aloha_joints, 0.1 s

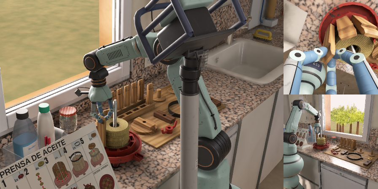R joints -6 17 96 -2 69 97, 452 45 209, -12 -3 -99, 1 -100 3, 3, tips 0 -15 145, 4 4 144, -5 5 143. Torso joints 306. Base. Camera -557 1100 1060, 55 -71 -45, -78 -63 4
[-0.110, 0.289, 1.670, -0.028, 1.207, 1.687, 0.02, 0.000, -0.015, 0.145, 0.004, 0.004, 0.144, -0.005, 0.005, 0.143, 0.306, 0.000, 0.000, 0.000]

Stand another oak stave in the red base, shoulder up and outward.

[-0.101, 0.298, 1.684, -0.028, 1.184, 1.680, 0.21, 0.000, 0.013, 0.127, -0.025, -0.015, 0.114, 0.023, -0.013, 0.116, 0.306, 0.000, 0.000, 0.000]
